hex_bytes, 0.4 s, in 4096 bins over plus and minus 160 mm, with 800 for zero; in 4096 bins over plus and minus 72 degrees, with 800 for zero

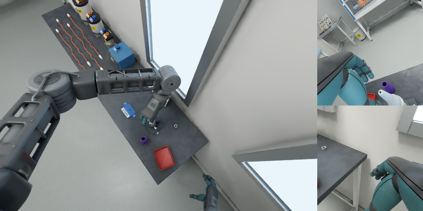R 198 866 -93, -32 91 27, 65 0 76, 96, tips 15 -12 123, 21 106 124, 4 106 125, -13 107 122. L -36 674 216, 2 100 0, 61 -1 79, 49, tips 15 -15 124, 24 -79 126, 7 -79 125, -10 -40 66. Base. Camera 934, 0 93 36, 100 0 0

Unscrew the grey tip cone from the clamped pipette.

8008008008008008000008008008008008008008008008008008008008178337F980580289A7E7800800800800800800800800800800800800800800800
